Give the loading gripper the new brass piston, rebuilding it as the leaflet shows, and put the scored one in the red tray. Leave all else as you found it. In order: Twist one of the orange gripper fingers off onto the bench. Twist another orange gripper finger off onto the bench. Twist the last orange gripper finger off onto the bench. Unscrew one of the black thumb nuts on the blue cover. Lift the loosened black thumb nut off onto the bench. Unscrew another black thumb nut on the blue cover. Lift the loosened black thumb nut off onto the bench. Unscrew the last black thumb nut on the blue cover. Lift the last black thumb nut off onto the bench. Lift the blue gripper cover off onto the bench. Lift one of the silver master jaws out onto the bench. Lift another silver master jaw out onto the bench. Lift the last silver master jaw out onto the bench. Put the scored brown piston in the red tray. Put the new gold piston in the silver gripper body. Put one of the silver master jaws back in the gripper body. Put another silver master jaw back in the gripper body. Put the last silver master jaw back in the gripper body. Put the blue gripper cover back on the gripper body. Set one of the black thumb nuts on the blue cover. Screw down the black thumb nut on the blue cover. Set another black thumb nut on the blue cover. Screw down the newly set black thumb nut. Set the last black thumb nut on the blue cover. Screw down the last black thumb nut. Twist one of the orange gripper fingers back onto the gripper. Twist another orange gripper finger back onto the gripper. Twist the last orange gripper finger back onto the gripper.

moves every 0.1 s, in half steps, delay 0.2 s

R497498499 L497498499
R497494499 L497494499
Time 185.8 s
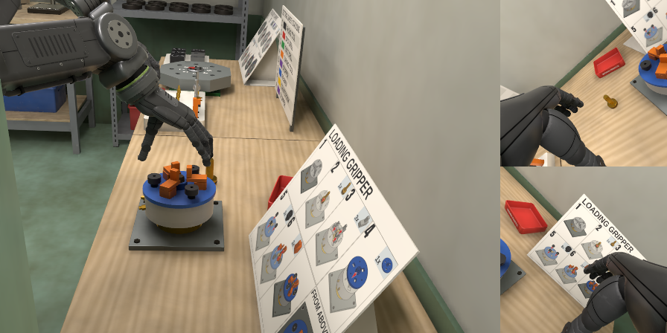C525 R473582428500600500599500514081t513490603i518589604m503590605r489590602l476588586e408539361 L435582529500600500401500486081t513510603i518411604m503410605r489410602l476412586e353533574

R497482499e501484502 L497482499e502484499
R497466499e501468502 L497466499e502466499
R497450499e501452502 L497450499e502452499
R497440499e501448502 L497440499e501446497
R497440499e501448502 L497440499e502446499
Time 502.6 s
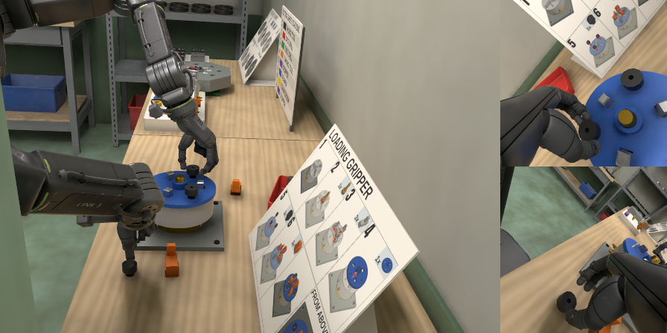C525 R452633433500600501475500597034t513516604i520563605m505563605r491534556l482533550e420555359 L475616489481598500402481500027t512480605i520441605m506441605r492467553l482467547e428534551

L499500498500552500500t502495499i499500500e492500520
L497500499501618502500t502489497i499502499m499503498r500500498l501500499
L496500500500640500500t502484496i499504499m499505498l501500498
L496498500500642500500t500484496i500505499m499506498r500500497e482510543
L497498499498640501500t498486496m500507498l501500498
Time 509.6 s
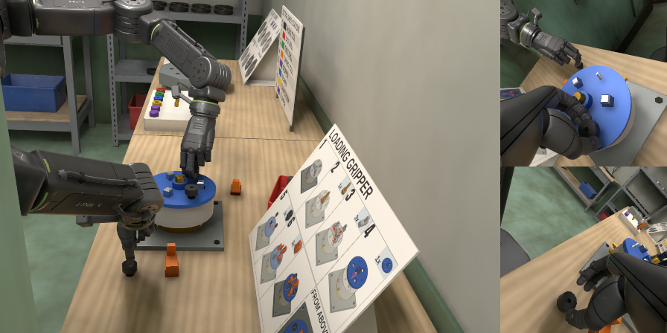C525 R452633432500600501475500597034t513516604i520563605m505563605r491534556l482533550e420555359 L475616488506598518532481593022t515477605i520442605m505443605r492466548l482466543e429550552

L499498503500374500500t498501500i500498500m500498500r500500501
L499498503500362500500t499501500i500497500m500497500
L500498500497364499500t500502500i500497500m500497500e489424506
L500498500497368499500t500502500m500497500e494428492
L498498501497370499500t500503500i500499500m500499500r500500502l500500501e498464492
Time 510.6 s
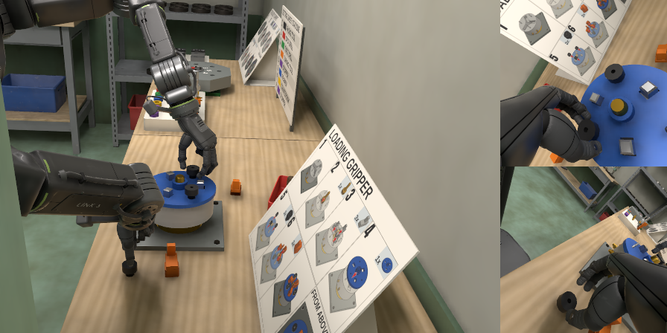C525 R452633433500600501475500597034t513516604i520563605m505563605r491534556l482533550e420555359 L475617488482598503403481518029t513482605i520440605m506440605r492467552l482467548e428535552

L498498501501460497500i499500500m500501500e509504479
L499498498502550499500t503490498i499501500m499502499r500500498l500499499
L497500499503614501500t503485496i499504499m499505498l500500498e481494542
L496500500501636502500t502486496m500504498
L498500501500640500500t500486496i500505498m500504498r500500498l501500498
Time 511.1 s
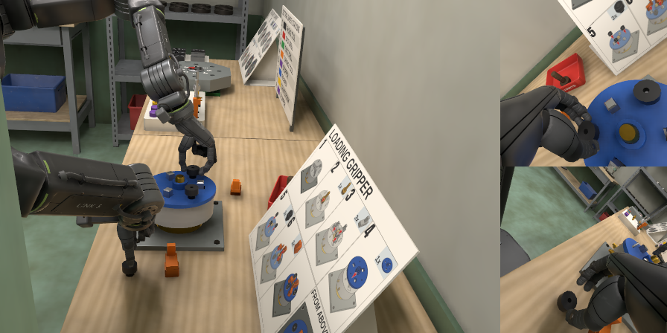C525 R452633432500600501475499597034t513516604i520563605m505563605r491534556l482533550e420555359 L475617488482598501402482502023t513479604i519443605m505443605r492466554l482467549e429536550

L497498499498638501500t497488496i500506498r500500498l501500498
L499498498497638499500t495489497r500500498
L497498499497638499500t492489497r500500498l500500498
L499498503498640501500i499504499m501505499r500500498l500500498
L500498504496642502500t488490497r500500498e519568472
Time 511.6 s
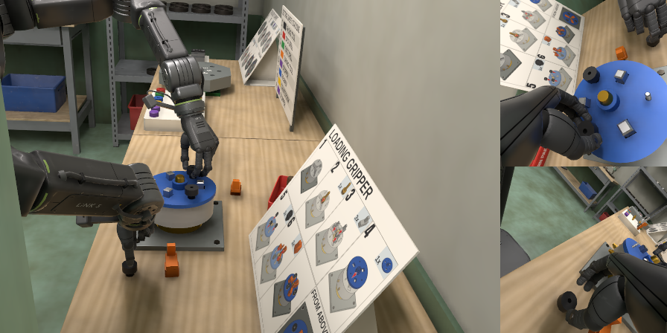C525 R452633432500600501475499597034t513516604i520563605m505563605r491534556l482533550e420555359 L474617488489598516443481580019t520476604i520445604m504443604r492466552l483467547e427539556

L502500504497644504500t486492497r500500498l500500498
L501500502497640504500t492492498m500504499r499499498
L501498502497602504500t493490497i500505499m500506498l500499499
L500498500496556502500
hold
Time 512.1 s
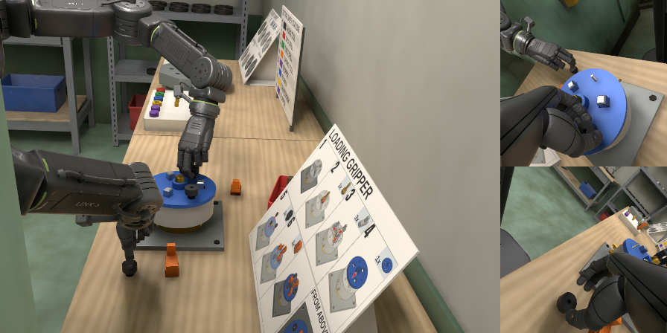C525 R452633433500600501475500597034t513516604i520563605m505563605r491534556l482533550e420555359 L474617488507598517539481590016t523472603i519444604m505443605r492466549l482467544e430552551

Lm500506498r500499499l500499499
hold
R498502501 Lt491492498
R498518501 L502496499501496502500t490497499i499503500m501503499r500500501l500500501e502494495
R496536502498498501500t500502500i500498500m500498500 L502494499501490502500t489505501i500498500m501498500r500501503l500501503e501488497
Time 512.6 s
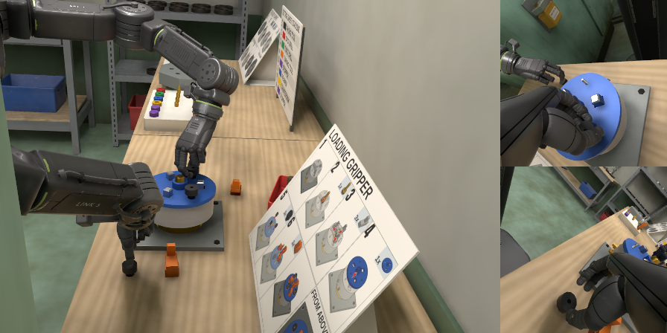C525 R452633433500600501475500597034t513516604i520563605m505563605r491534556l482533550e420555359 L474617488509598515552483584014t525471603i520445604m504444604r492465547l482466543e431554548

R496542502t500505500i500495500m500496500 L502490499t489512502i500494501m501494501r500501507l501501506
R498536501m500496500 L500484500500494500500t488513502i500493501m501494501l500501505
Rt500505500i500495500m500496500 L497480499t490509500i500495500
R497508499t500504500i500495500m500496500 L496474500t496504500r500500502
Rt500501500i500499500m500496500 L494468501t499501500i500500499l500500501
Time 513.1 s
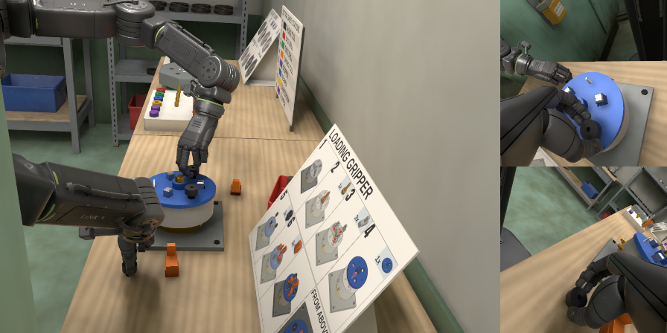C525 R452641433500600500475500597025t513520604i520558605m505559605r491534556l482533550e422559361 L475615488508598516548482586034t513484605i520437606m506437605r492466554l482467549e431551548

Rt500502500i500499500m501500500e500502500 L496466502t501499500l501500501e501480497
Rt501507498i499497499m500499499r500500498l500500499 L496474502i500501500e501480497
Rt501511497i499495498m500497498l500500498
Rr500500497
Rt501510498i499493499m500495499l501500498
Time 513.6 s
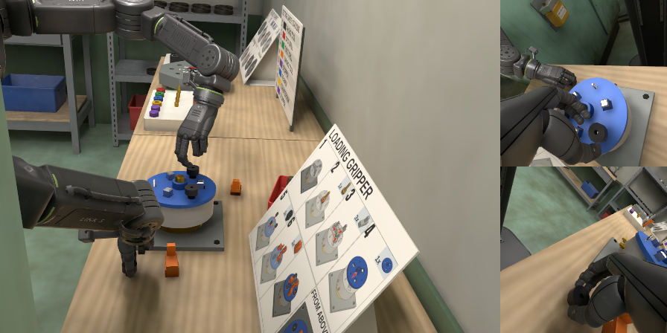C525 R452641433500600500475500597022t513522604i520557605m505557605r492534554l482533549e422559361 L475609488508598516548482586034t512484604i520438605m506437605r492466555l482467550e431548549

Ri499493499r500500498l501500498
Rr500500498
Rr500500498l500500498
R498492501
R498478501r500500498l500500498
R496458502
R496444502
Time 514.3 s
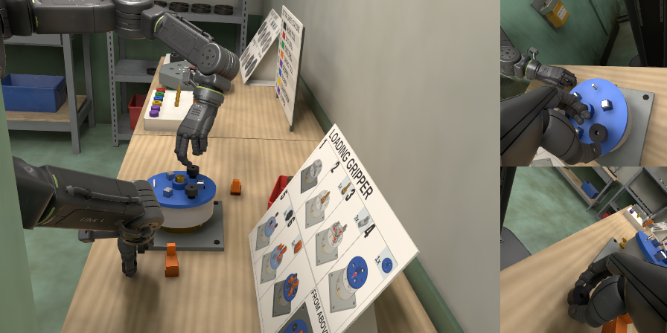C525 R452641433500600500475500597022t513522604i520556605m505556605r492533551l482533545e422559361 L475609488508598516548482586034t512484604i520438605m506437605r492466555l482467550e431547549

R496444502t501511497r500501498l500501499
R498464501t502513496i499493498m500495498
Rt502514496i499492498
Rt502514496m500494498r500501499l500501499
R498498501
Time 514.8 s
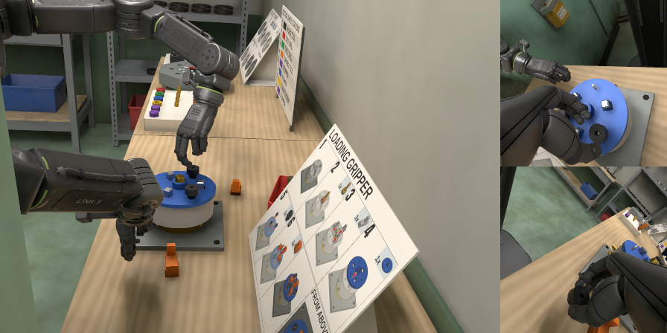C525 R452631433500600500475500597021t513523604i520556605m505556605r492534548l482534543e420555358 L474609488508598516548482586034t512484604i520438605m506437605r492466555l482467550e431547549

Rt501514496r500501499
R497486504500498500500r500501499 L498492501499490498500t501498500m500502500
R498460513500492500500 L500476504496468497500t501493499i500502500m500504499r500500499l500500499
R502438533500486500500 L506468511495444496500t500498500i500500501m500501500r500501500l500501500
R503430566500482500500e541468539 L512472519494430497500t500501500l500500501
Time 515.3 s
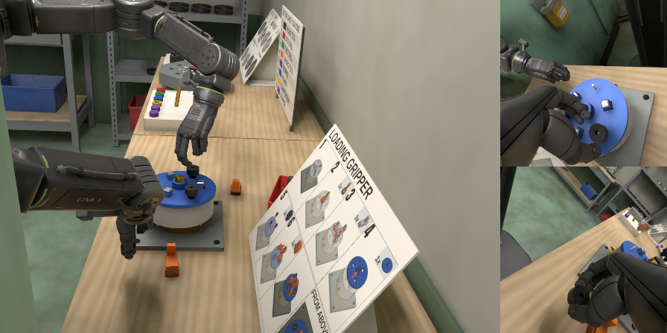C525 R452631433500600500474500597021t513523604i520556605m505556605r492535547l482535543e420555358 L475609488508598516547482587034t512484604i520438605m506437605r492466555l482467550e431547549

R506434594500480500500 L518490529494424497500r500500501l500500501
R509442613500478500500 L526508536491422496500e475486543
R508446618501478502500 L531524542491420496500i500501499
R509448620500478500500 L532532544491420496500
R508448618500478500500e558482605 L533536546493422495500
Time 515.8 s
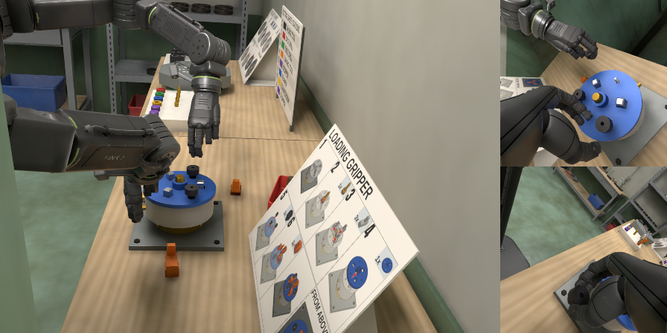C525 R454617449500600500461500592021t513523604i520556605m505556605r492535547l482535543e431548371 L479606493503599514494486599032t513483604i520438606m506438605r492466556l482467550e425543560

R507452616500478500500 L533538546493422495500e488486515
R505470599501480502500 L533538546495422494500e496484505
R503502566503484501500 L534538548495422494500e499480498
R501524531502490499500 L533538546495422494500e502502499
R499524507 L535538545495422494500
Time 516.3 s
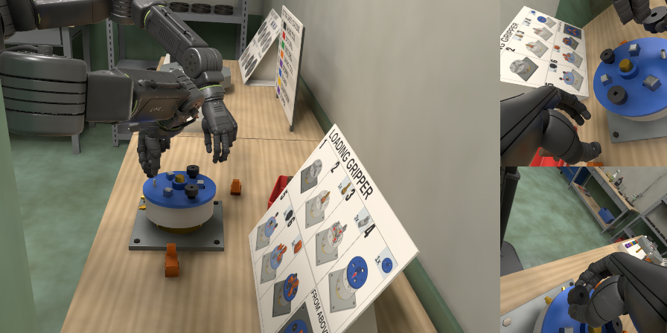C525 R456607473498600499446500584021t513523604i520556605m505556605r492535547l482535543e441546392 L486614503498600509439492579032t513483604i520439605m506438605r492466556l482467550e422540564

R499510498 L534538543495420494500
L535538545495420494500
L534536543495424494500
L531536542495430494500
L526528532497444495500
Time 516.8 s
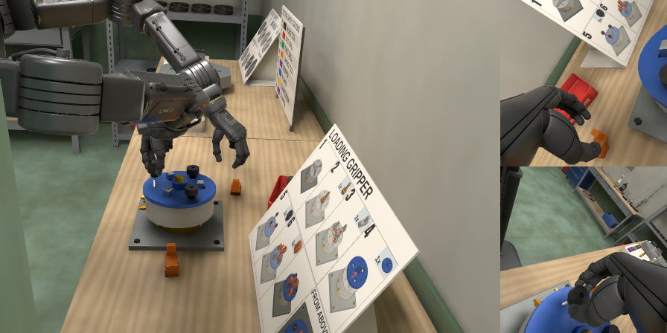C525 R456611476499600500443500582021t513523604i520556605m505556605r492535547l482535543e442548394 L494623512498600503405497532032t513483604i520439605m506438605r492466556l482467550e423544563

L515516519500464496500
L505504506501484497500
L498500501
hold
hold
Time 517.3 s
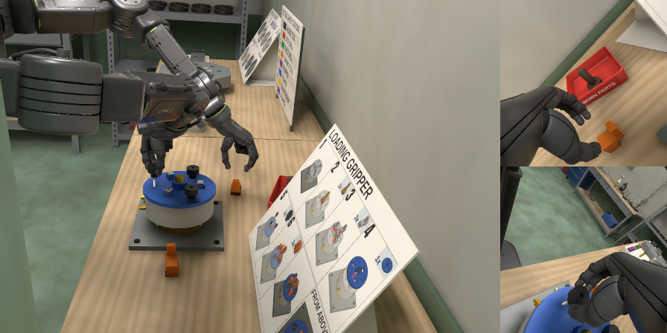C525 R456611476499600500443500583021t513523604i520556605m505556605r492535547l482535543e442548394 L499627518500600500400500501032t513483604i520439605m506438605r492466556l482467550e424549562

hold
hold
R496498497 L496498497
hold
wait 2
R499504498
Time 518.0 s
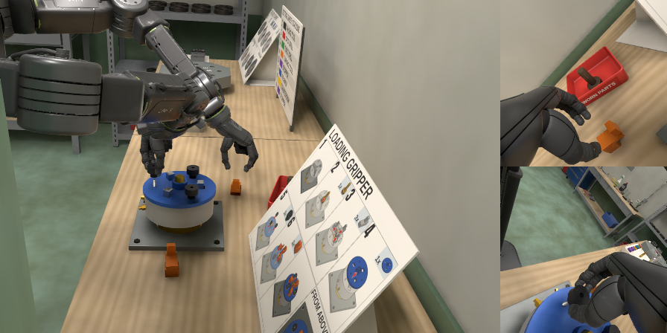C525 R456611476499600500444500583021t513523604i520556605m505556605r492535547l482535543e442548393 L498627518500600500400500501032t513483604i520439605m506438605r492466556l482467550e424549562

R499508498
R499514498503500501500
R497516499
R497520499
R497522499
hold
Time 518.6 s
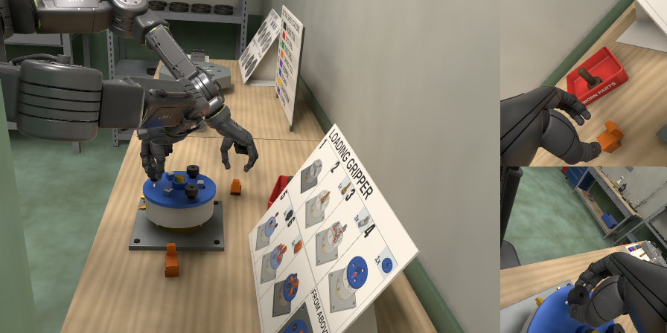C525 R456614475498600501444498583021t513523604i520556605m505556605r492535547l482535543e442550393 L498627518500600500400500501032t513483604i520439605m506438605r492466556l482467550e424549562

R497508499
hold
hold
R497502499499538498500
R497500499498578496500e489456465
R496500500498602496500
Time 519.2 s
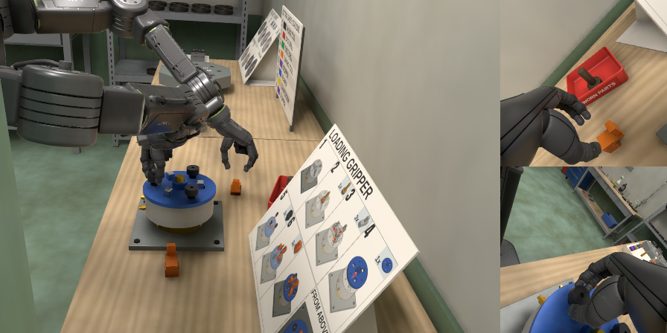C525 R456616476499600501444498583021t513523604i520556605m505556605r492535547l482535543e442551393 L498627518500600500400500501032t513483604i520439605m506438605r492466556l482467550e424549562

R496500500499602498500
R496500502502590499500t503514496r499501500e492374540
R497500499503572501500e491380561 L500500500
R495500498501558502500e494436537
R494500501501550502500
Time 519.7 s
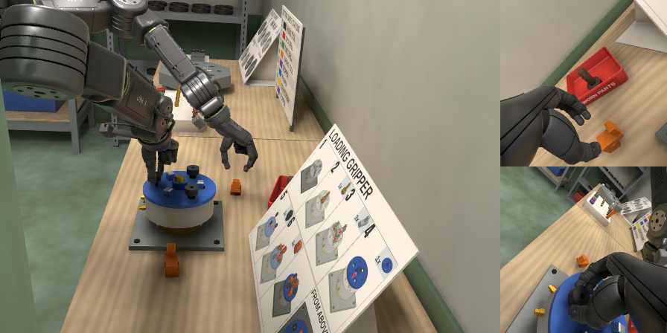C525 R456616476501600499509501600021t513522604i520556605m505555605r492536547l482535543e440535391 L498627517500600501400500501032t513483604i520439605m506438605r492466556l482467550e424549562

R496500500500550500500e505568457
R496502497502566499500
R497500499501590497500e508588477
R498500501501610497500
R498500501501616497500t503512497e519554540
